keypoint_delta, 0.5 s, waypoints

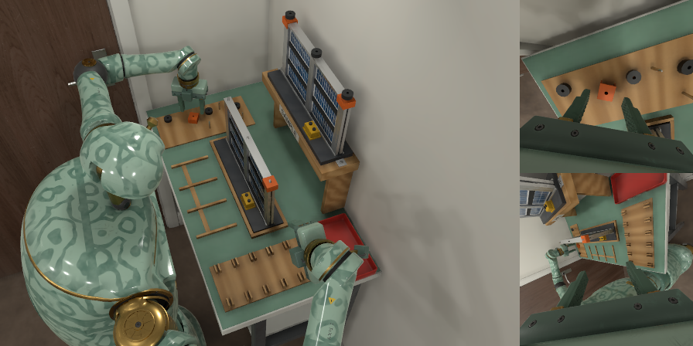R 89 934 542, -25 71 66, 26 70 -66, 69. L -222 1205 1216, -1 100 0, 99 1 -15, 58. Base. Camera 1259, 1 79 61, 100 -1 0

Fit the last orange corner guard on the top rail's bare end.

R500500500 L500535499 B500500500
